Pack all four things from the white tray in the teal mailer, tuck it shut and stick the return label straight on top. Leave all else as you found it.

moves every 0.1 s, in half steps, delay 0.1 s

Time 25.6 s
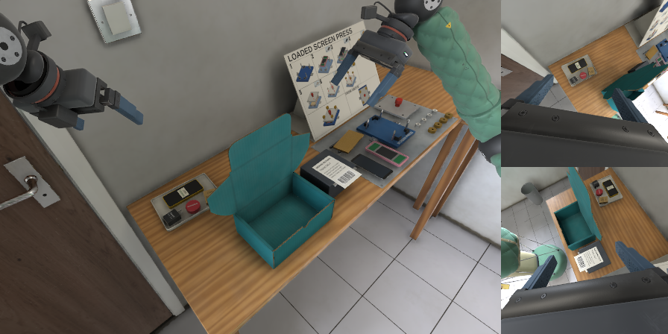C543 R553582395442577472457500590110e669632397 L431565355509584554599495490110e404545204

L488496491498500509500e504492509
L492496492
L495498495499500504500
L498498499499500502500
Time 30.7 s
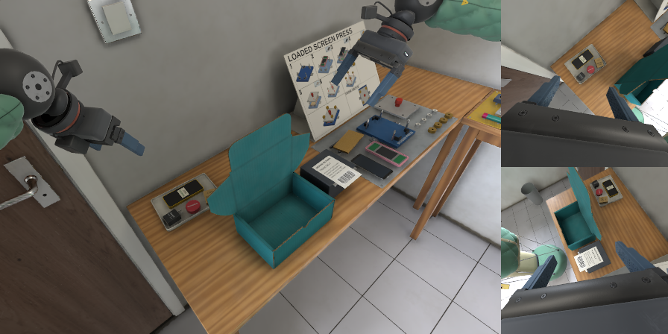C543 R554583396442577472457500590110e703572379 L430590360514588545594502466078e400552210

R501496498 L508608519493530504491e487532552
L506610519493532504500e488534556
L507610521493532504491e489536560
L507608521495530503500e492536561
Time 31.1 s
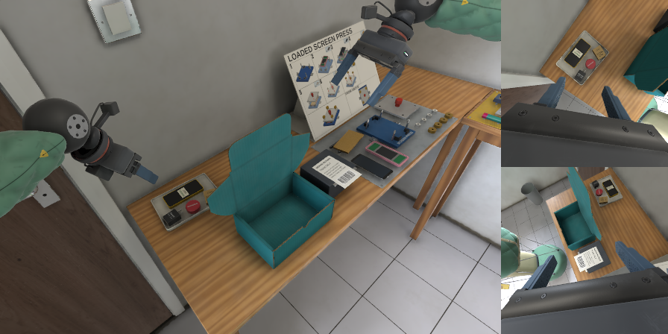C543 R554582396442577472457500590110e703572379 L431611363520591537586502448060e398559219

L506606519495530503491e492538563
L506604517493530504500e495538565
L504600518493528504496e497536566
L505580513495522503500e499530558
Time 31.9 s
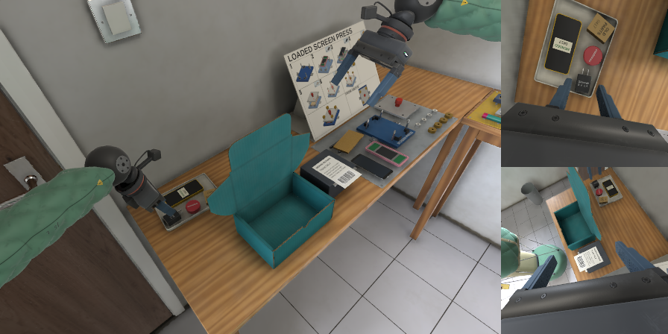C543 R554582396442577472457500590110e704572378 L432644370526594522565500424047e396569235

hold
hold
hold
L498498499
hold
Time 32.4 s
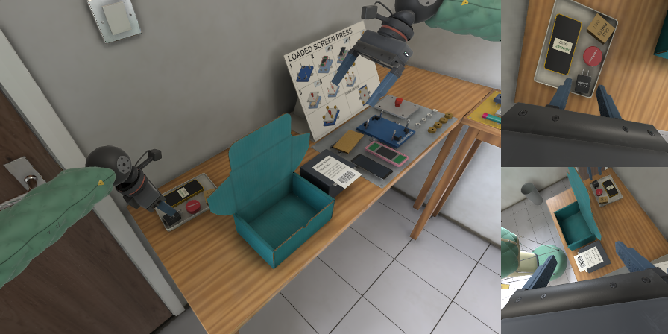C543 R554583396442577472457500590110e704572379 L432644370526594522565500424047e396569235

hold
hold
L500512498
L502526500
L502536500
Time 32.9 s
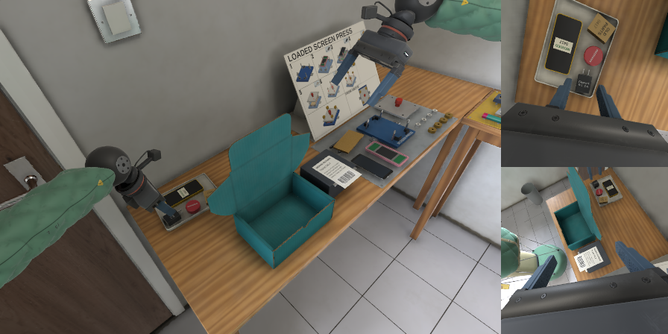C543 R554582396442577472457500590110e704572379 L432646370526594522565500424047e396570235

L502534500
L500530498
L501522498
L501510498
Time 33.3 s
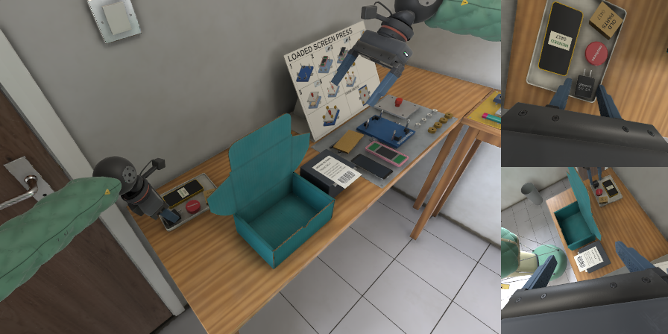C543 R554583396442577472457500590110e704572379 L432653370526594522565500424047e396573236

hold
hold
L500496498500500500497
L500498498500500500496
hold
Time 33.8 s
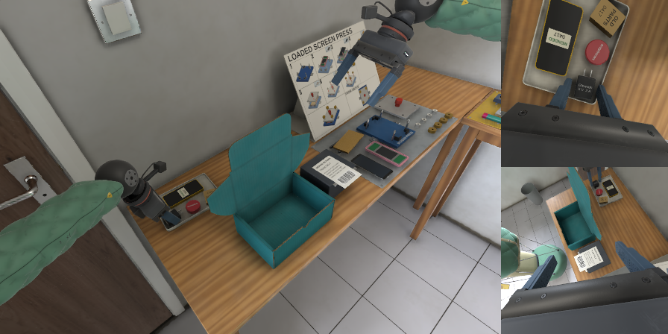C543 R554582396442577472457500590110e704572379 L432654370526594522565500424043e396573236

L500498498500500500497
hold
L501496498500500500497
Le503498514
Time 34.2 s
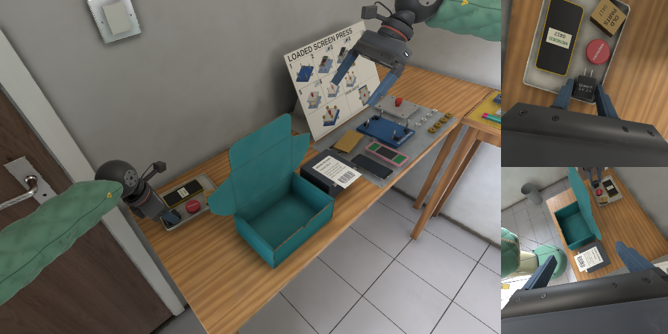C543 R554582396442577472457500590110e704572379 L432654370526594522565500424037e396573236

L501496498500500500497
hold
L500498498500500500497
hold
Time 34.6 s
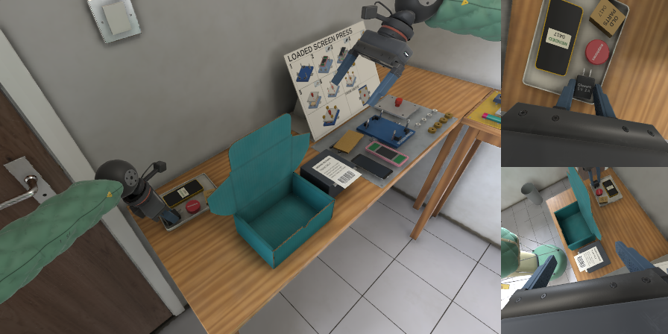C543 R554582396442577472457500590110e704572379 L432654370526594522565500424032e396572236

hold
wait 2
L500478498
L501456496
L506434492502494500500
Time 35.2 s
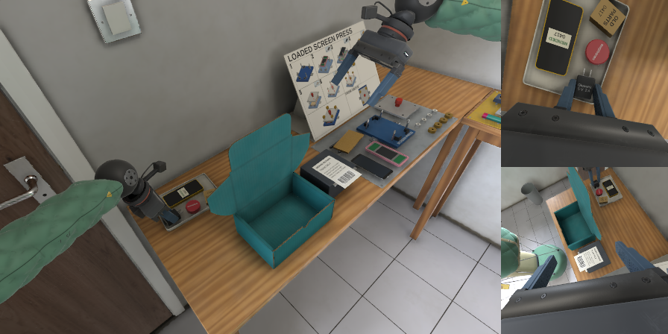C543 R554583396442577472457500590110e704572379 L432652370526594522565500424032e396571236

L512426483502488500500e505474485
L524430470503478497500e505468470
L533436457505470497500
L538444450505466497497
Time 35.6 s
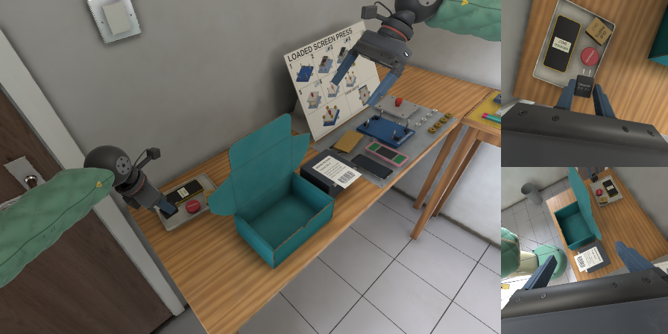C543 R554582396442577472457500590110e704572378 L436638366524593527574500432031e397565227

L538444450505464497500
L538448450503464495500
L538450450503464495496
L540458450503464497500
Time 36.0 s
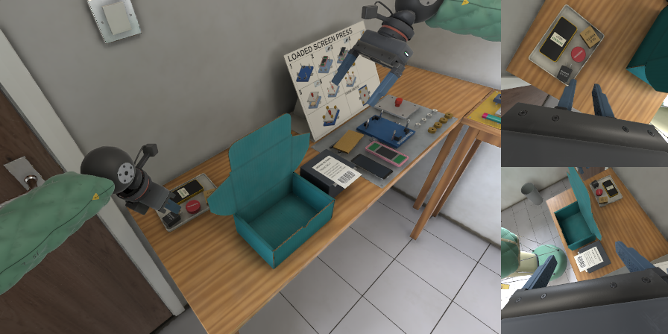C543 R554582396442577472457500590110e703572379 L444627356518592536589500454027e397561214

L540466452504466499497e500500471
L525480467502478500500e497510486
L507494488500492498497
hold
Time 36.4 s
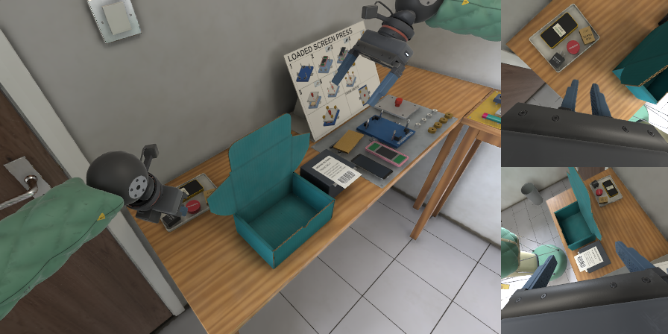C543 R554582395442577472457500590110e703572379 L450622348511591541596501472021e397561209

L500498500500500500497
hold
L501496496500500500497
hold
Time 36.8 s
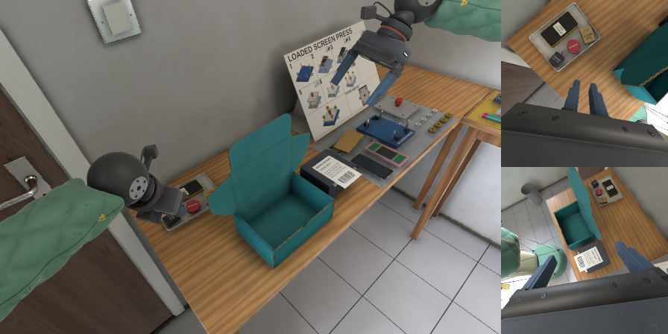C543 R554582396442577472457500590110e703572379 L450622348512591540596500472015e397561208

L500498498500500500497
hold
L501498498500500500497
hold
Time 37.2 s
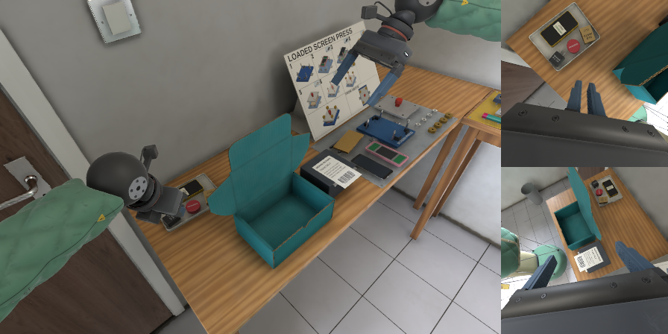C543 R554582396442577472457500590110e703572379 L450622348512591540596500472008e397561208

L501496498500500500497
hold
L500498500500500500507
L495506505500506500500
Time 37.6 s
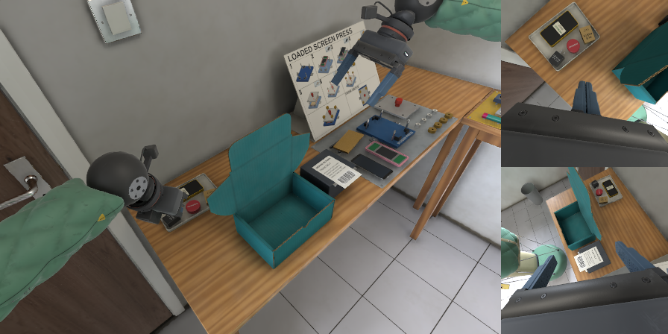C543 R554582396442577472457500590110e703572379 L450622348512591540596500472000e397561209

L487514513499512502513
L479524523495518503500
L473534533493524504510
L468542540493528504500
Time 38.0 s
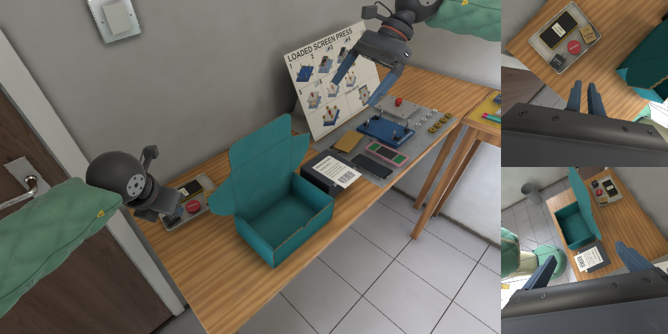C543 R554582396442577472457500590110e703572379 L446627353515592535592500460023e396563215

L466544541493528506510e498514564
L464544541493530506500e501510567
L464542539493530506509e504512569
L464540539493530504500e504518569
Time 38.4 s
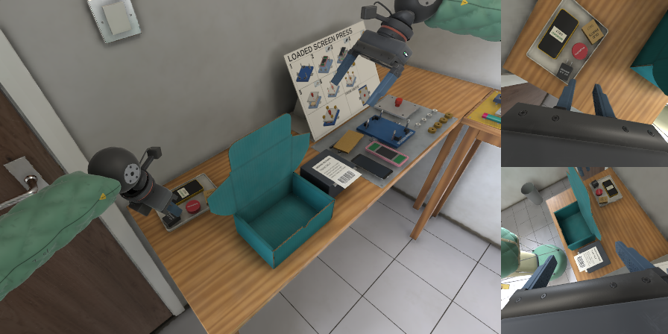C543 R554582396442577472457500590110e703572379 L439636361518594528583501444042e396565226

L467538534493526504504
L475528526495520503500
L484520518497514503500
L492508508499508502500
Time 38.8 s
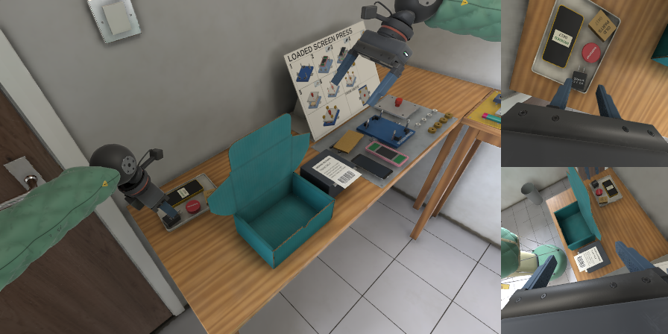C543 R554583396442577472457500590110e703572379 L433644368520596519571499430046e397568235

hold
hold
hold
L500512498502498500500
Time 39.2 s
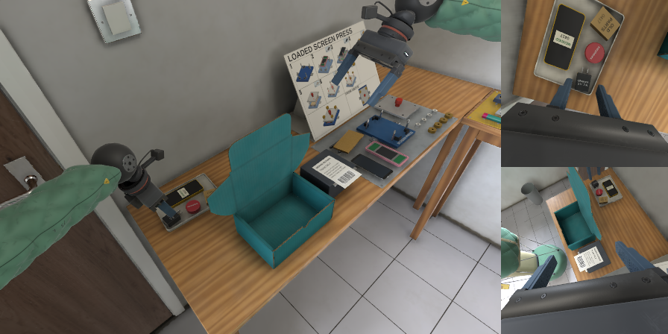C543 R554582396442577472457500590110e704572378 L432644369520596519570500429046e397568236

L498526500
L498536499500498500500
L498534500
L500530498e500510518
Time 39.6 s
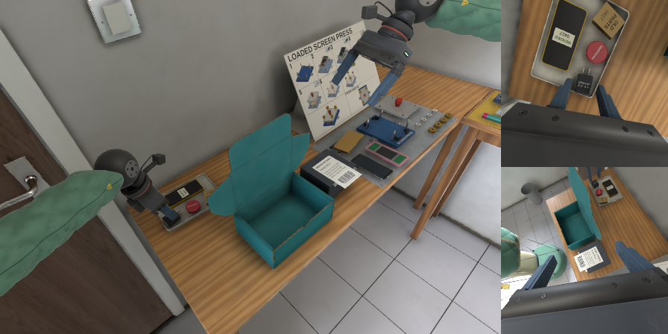C543 R554583396442577472457500590110e703572379 L432651369520596519571500429046e396571237

L501522498500498500500
L501510498
hold
hold
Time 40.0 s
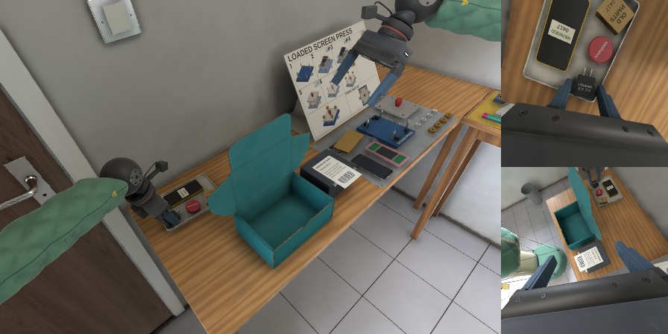C543 R554582396442577472457500590110e704572379 L432654369519596519572500430046e396572237

L500496498502500500497
hold
hold
L501498498500500500497
L501498498500500500497
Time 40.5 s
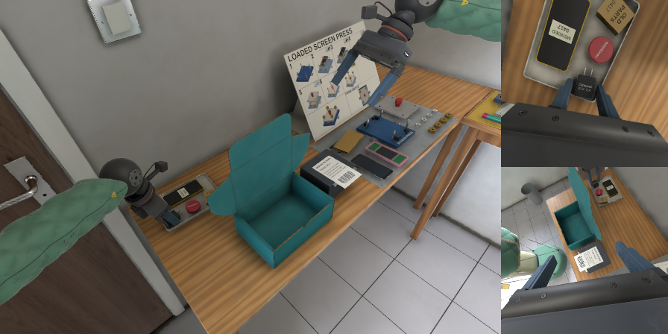C543 R554582396442577472457500590110e704572379 L432654369520596520572500430041e396572237

L501498498500500500497
L500496498500500502497
L500496498500500502497
L500496498500500500497
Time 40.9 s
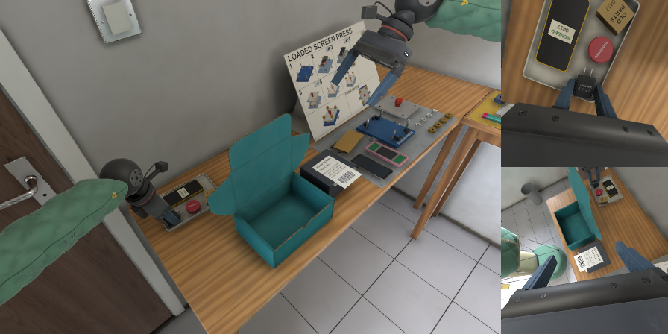C543 R554582396442577472457500590110e704572379 L432654369519596520572501430035e396572237

L501498498500500500497
L501498498500500500497
L501498498500500500497
L500498498
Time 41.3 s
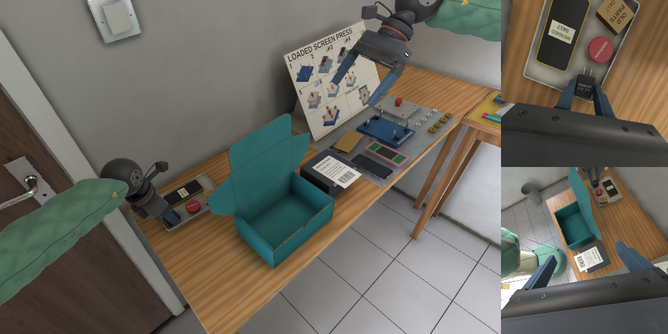C543 R554582396442577472457500590110e704572379 L432654369519596520572500430032e396572237

hold
L500498498500500500497
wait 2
L500480498
L501458498
L506438492502496500500
L512434481503490497500e505476485
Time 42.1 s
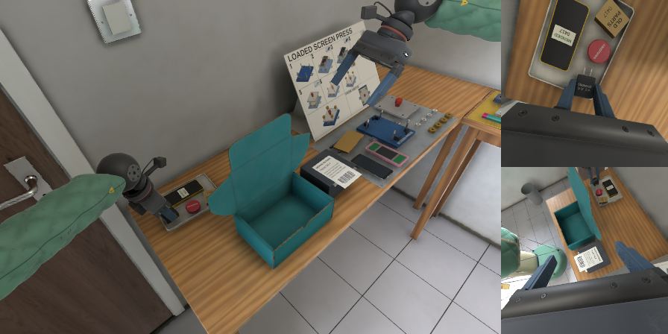C543 R554583396442577472457500590110e704572379 L432648369519596521572501431032e396570235

L519442467505480497500e501480467
L527458457507472496500e495492454
L531470450509468494500e494498448
L531470450511466493500e498492447
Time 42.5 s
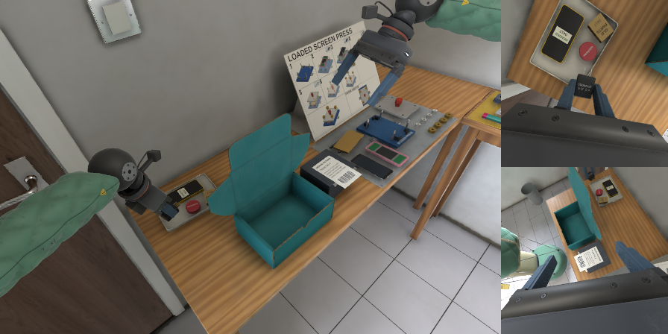C543 R554582396442577472457500590110e704572378 L438638359517594530585501448032e396566224

L533468449509464494500
L535468449507466494500
L538470450507466496500
L540470450505464497500
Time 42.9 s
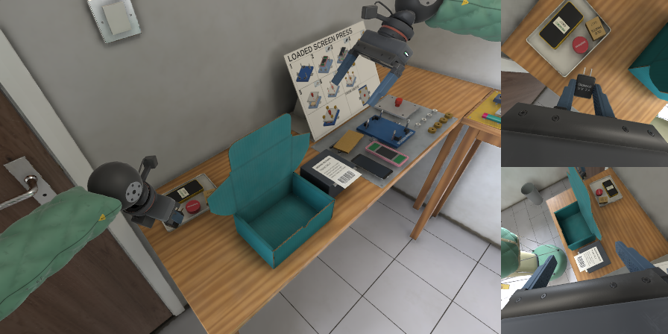C543 R554582396442577472457500590110e703572379 L446632349511591540596501472032e396565211

L544470451503464497500
L546472452501466498500
L550472451502466500500e500502490
L551474453500464500500
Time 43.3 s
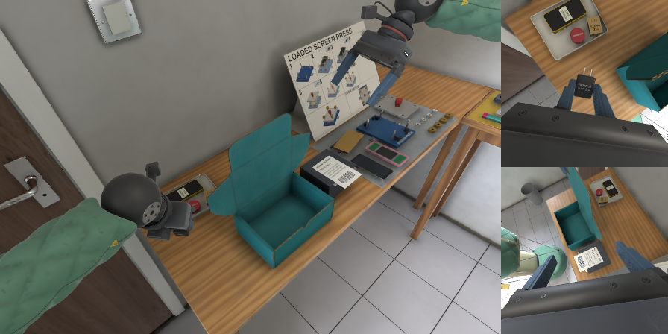C543 R554582396442577472457500590110e703572379 L454627341503590543600500493032e396563205

L554478459500464498500
L560480468498464499500
L569488480496466499500
L578496492494464499500e525434582
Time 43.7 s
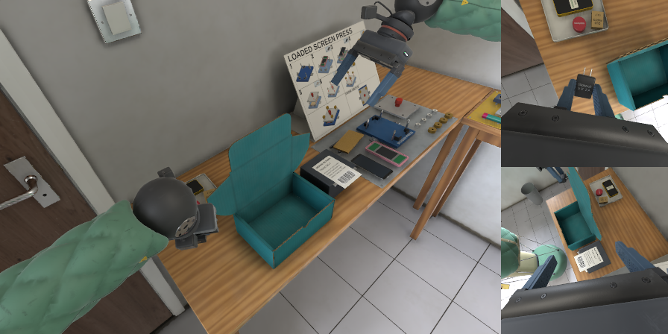C543 R554582395442577472457500590110e703572379 L468623334491591540598500522032e398557209

L586506507493464497500e536426609
L591512520491466496500e542430626
L597518529490466494500e551436642
L596520531490468494500e559446640
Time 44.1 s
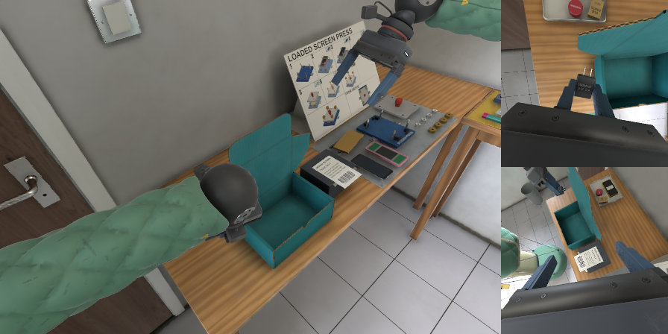C543 R554583396442577472457500590110e703572379 L485626338485593532590499543032e407542233

L596520531490470494500e565454639
L587516529493472496500e564466625
L569512523495476495500e554480598
L548508513495482497500
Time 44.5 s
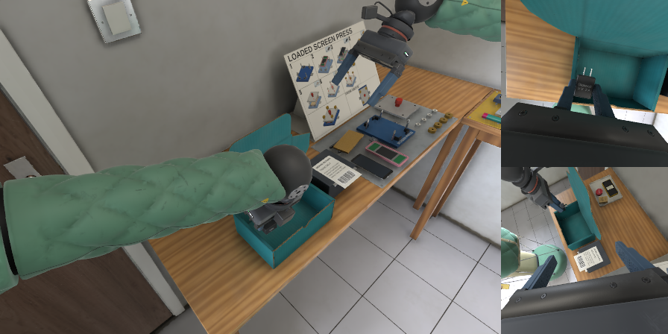C543 R554583396442577472457500590110e703572379 L504631345482596522578500562032e421533257

L524504505
hold
hold
hold
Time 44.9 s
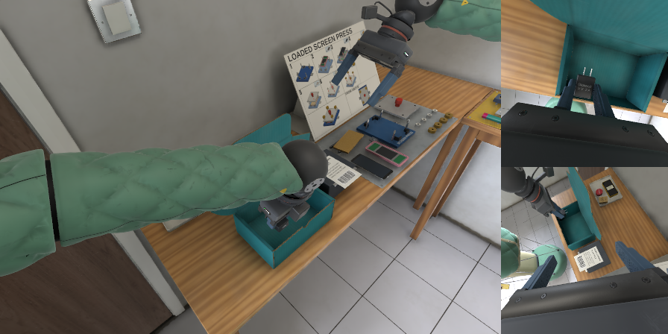C543 R554582396442577472457500590110e703572379 L506631345482596521577500564032e423532261

L500512498
L500528498
L498548499
L498562499
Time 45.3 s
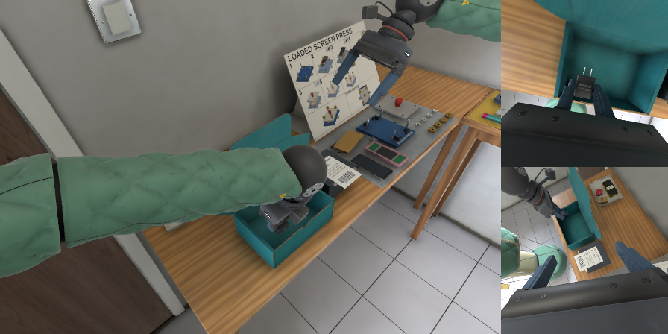C543 R554582396442577472457500590110e703572379 L506637345482596521577500564032e423535264

L499566496e496534538
L499560496e500530537
L499548496e499526531
L499536496e498524525
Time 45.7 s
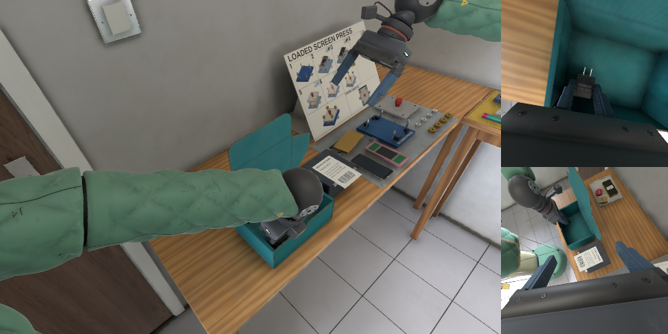C543 R554582396442577472457500590110e703572379 L506651345482596521577500564032e422540271

L500524498e498520519
L500518498502500500508e500518516
L500510498
hold
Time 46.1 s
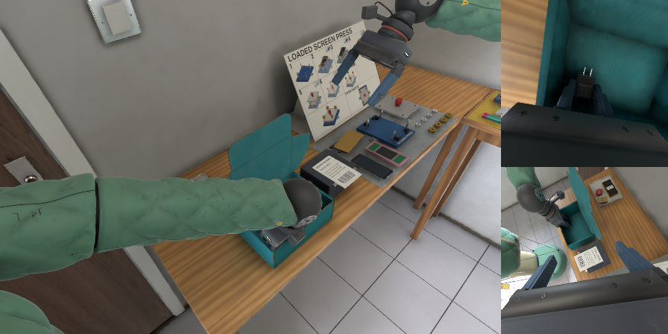C543 R554582396442577472457500590110e703572379 L506655345482596522577500564040e422542273

hold
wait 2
L500478498
L500454498
L499426496e501472471
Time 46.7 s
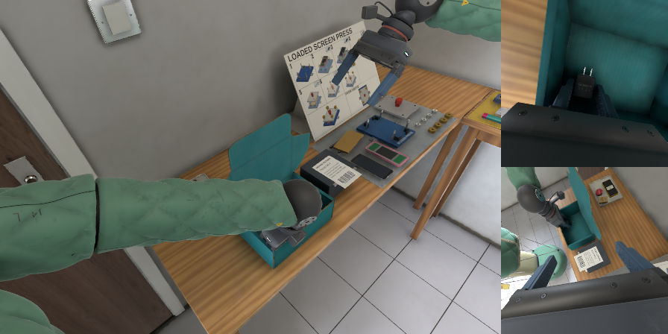C543 R554583396442577472457500590110e703572379 L506652345482596522577500564040e422541270

L495412495e499466459
L469416489502508501500e481480435
L438430482505516503500e458500409
L412458473509522504500e443524394
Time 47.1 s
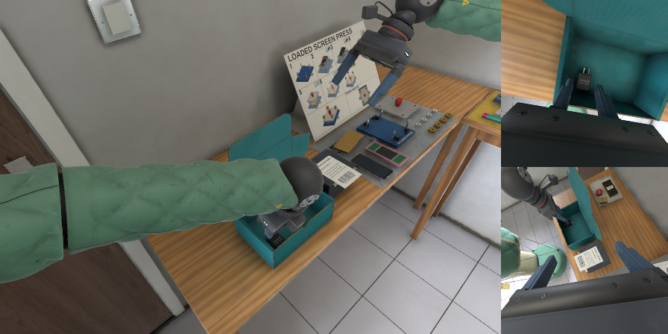C543 R554583396442577472457500590110e703572379 L502636344482596524580500561040e418536255

L401476470510524506500e437540389
L397486471510526506500e438552385
L396488477510528506500e445560386
L396492487510528506500e450566392
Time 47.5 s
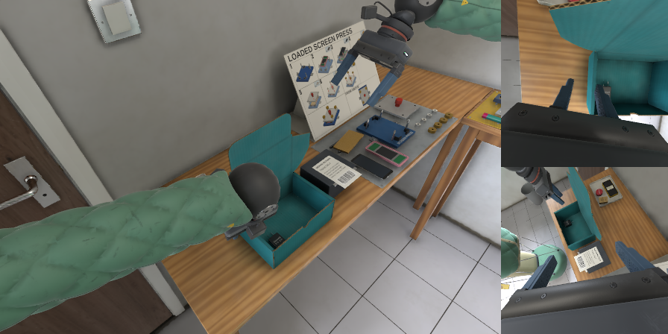C543 R554582396442577472457500590110e703572379 L478631338485593534590499543040e405545229

L397496497507530504508e460568407
L394506512505532503500e466568424
L400512527505532503514e474560451
L407518542504534501500e483548481
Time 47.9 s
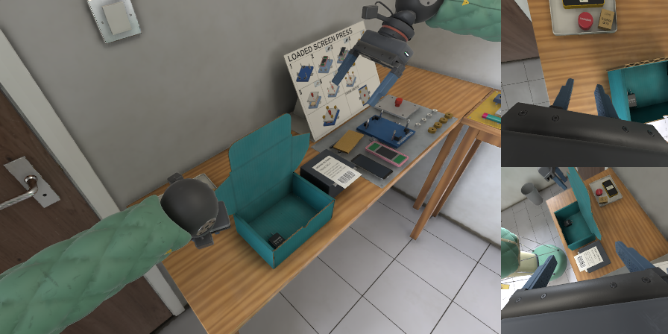C543 R554582396442577472457500590110e703572379 L457632341492591541598499521054e398559212

L420518553502534501503
L437518566502534501500
L458518575504536501500
L483514588506536501500e501508574
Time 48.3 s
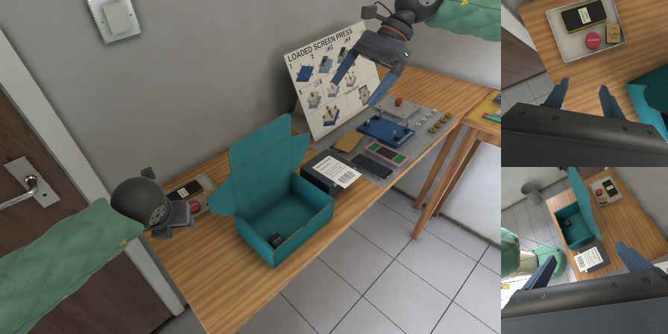C543 R554582396442577472457500590110e703572379 L443637354502590543600500496057e396565214

L501510594506534501500e504504589
L517508601508534500500e507508599
L521512592508532498500e508514595
L518520568506524499500
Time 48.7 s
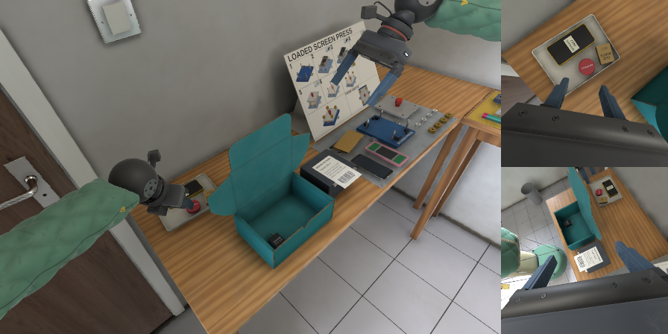C543 R554583396442577472457500590110e703572379 L444639372512588545597500474057e397566232

L510524535504512499500
L505518511
hold
hold
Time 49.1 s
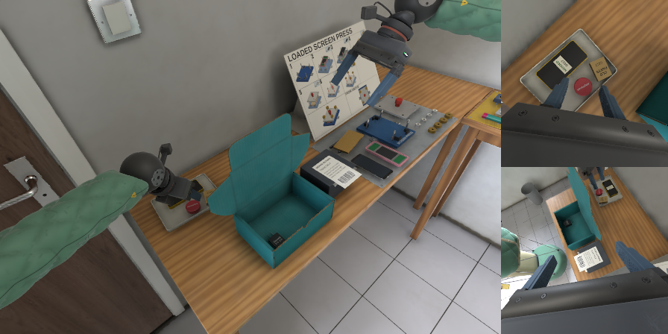C543 R554582396442577472457500590110e704572378 L446644379516587546594500466057e397568237

hold
L502512500
L502526500
L502536500
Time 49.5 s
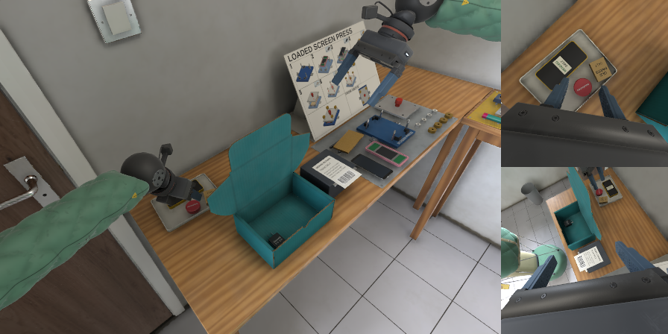C543 R554582396442577472457500590110e704572379 L446646380516587546594500467057e397570237

L502536500
L502532500
L502522500e503508520
L500510498
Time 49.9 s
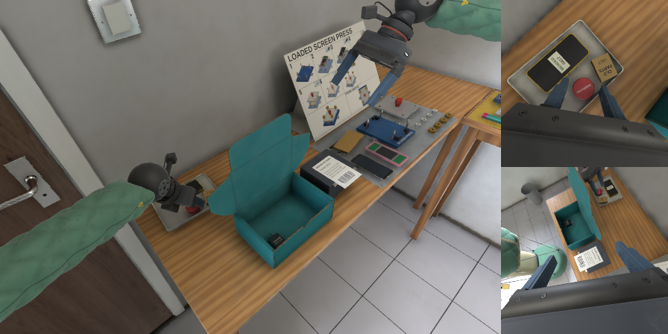C543 R554583396442577472457500590110e704572379 L446654380517587546594500467057e397572239

hold
hold
L501496498500502500497
L501496498500502500496
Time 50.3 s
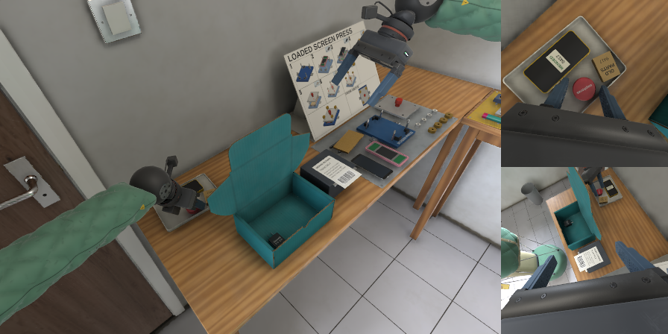C543 R554582396442577472457500590110e704572379 L446654380516587546594500466057e397572239

hold
L500498498500500500497
hold
L500496498500500500497
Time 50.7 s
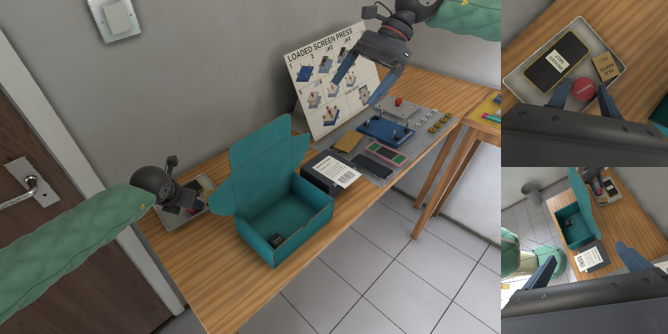C543 R554582396442577472457500590110e704572379 L446654380517587546594500466050e397572239

L500496498
L500496498500500500497
hold
L501498498500500500497
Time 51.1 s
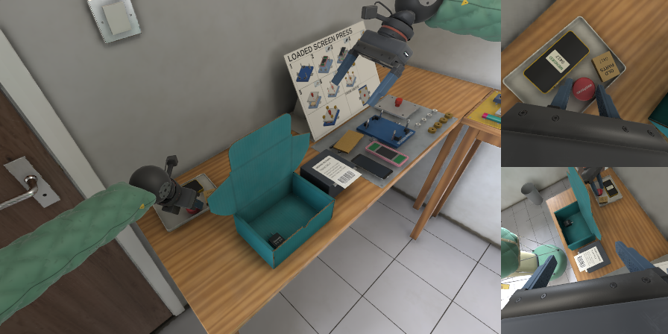C543 R554582396442577472457500590110e704572379 L446654380517587545594500466044e397572239

hold
hold
L500498498
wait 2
L500478498
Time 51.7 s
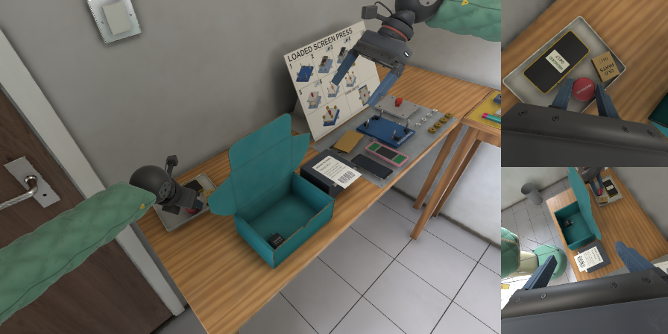C543 R554582396442577472457500590110e704572379 L446654380517587545594500466042e397572239

L499456496500498500500
L496438482500494500500
L493438463498488500500e501476471
L484448432496478501500e498476445
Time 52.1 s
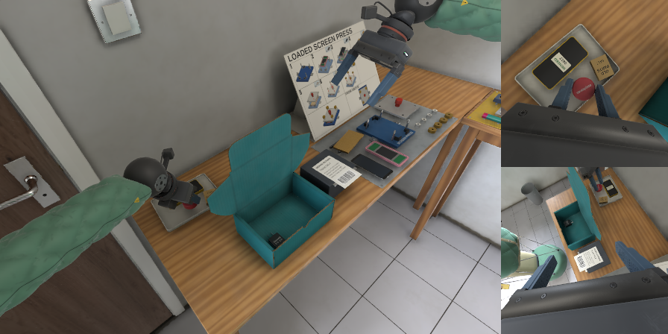C543 R554583396442577472457500590110e704572379 L445644377515588546595500470042e397568234

L476462405496470501500e494484421
L474472395494464501500e493492415
L480474396494464501500
L497474406494464499500e493518434
